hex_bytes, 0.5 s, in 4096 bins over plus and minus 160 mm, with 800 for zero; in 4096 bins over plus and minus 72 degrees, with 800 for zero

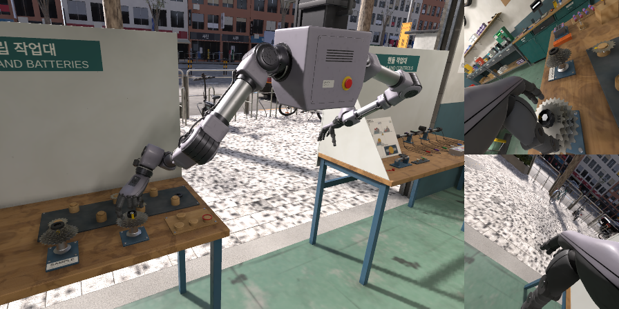R 579 464 1615, 0 100 0, -48 0 88, 96, tips 15 -12 123, 26 105 124, 5 106 125, -16 106 122, -40 102 103. L -365 556 934, -1 100 -1, 52 1 85, 79, tips 15 0 124, 25 -93 125, 5 -94 125, -11 -40 66, -27 -38 59. Base. Camera 666, 1 33 94, 100 -3 0

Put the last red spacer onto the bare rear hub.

80080080080080080000080080080080080080080080080080080080080080080062AA896F28088009C47228027838017FA86F8008008668018008007EC800800800800800800
